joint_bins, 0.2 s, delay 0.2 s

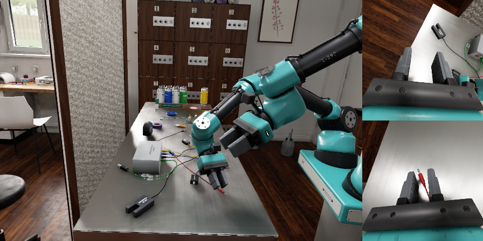R joints -32 70 63 41 62 70, 586 278 27, -40 68 -61, 86 51 1, 20. L joints 7 12 113 73 -26 103, 579 417 229, 75 35 -56, 44 -90 2, 40. Camera 639 1025 479, 11 -95 -30, -99 -13 4

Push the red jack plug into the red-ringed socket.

128 128 128 128 128 128 55 128 128 128 128 128 128 107
